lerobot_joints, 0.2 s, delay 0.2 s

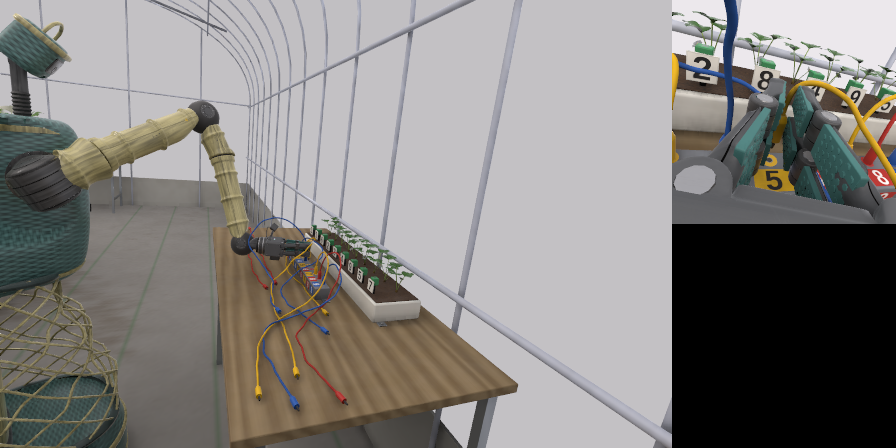R joints 120 -9 -22 117 -146 -71 17, 782 -494 101, 77 -63 -2, -63 -77 -1, 10. Torso joints 566. Base. Camera -38 -1442 498, 70 68 -23, 71 -69 10
{"j1.pos": 119.7, "j2.pos": -9.4, "j3.pos": -22.4, "j4.pos": 116.9, "j5.pos": -146.2, "j6.pos": -70.7, "j7.pos": 17.4, "grip.pos": 9, "t1.pos": 566.1, "forward.pos": 0.0, "left.pos": 0.0, "turn_left.pos": 0.0}

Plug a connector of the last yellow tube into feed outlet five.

{"j1.pos": 117.8, "j2.pos": -9.2, "j3.pos": -22.4, "j4.pos": 116.1, "j5.pos": -145.7, "j6.pos": -71.8, "j7.pos": 17.5, "grip.pos": 0, "t1.pos": 566.1, "forward.pos": -0.2, "left.pos": 0.0, "turn_left.pos": 0.0}
